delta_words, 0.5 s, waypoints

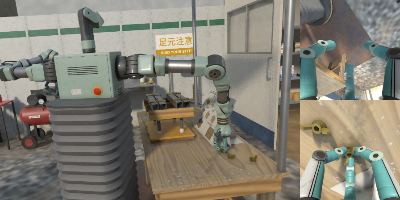R 365 555 1184, 0 100 0, -44 0 90, 11, tips 0 -15 146, 11 6 147, -12 8 146. L -646 222 1529, 0 100 0, -100 0 4, 68, tips 0 42 147, 36 -21 147, -36 -21 147. Base. Camera 537, -1 21 98, 100 7 0

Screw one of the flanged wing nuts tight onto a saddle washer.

R left 13 up 25 away 3 ccw 2 close 11t500510495i487493492m513491492 L right 0 open 1t500500500i500500500m500500500 B500500500
